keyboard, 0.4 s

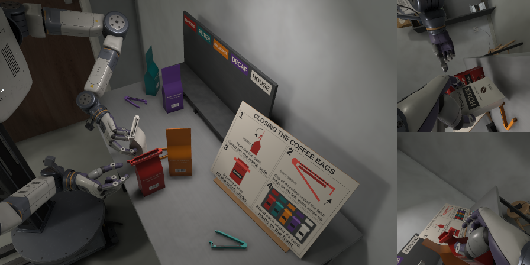R -232 745 565, 86 -8 51, 51 0 -86, 22, tips 15 21 125, 15 73 125, 7 44 74, -10 40 66, -21 40 59. L -220 779 721, 91 41 -2, 2 0 100, 62, tips 16 -10 125, 24 -87 126, 6 -87 125, -10 -42 56, -22 -42 50. Base. Camera 891, 1 71 71, 100 -1 0

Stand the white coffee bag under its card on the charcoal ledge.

L> d75 r22 w40 q8 x15
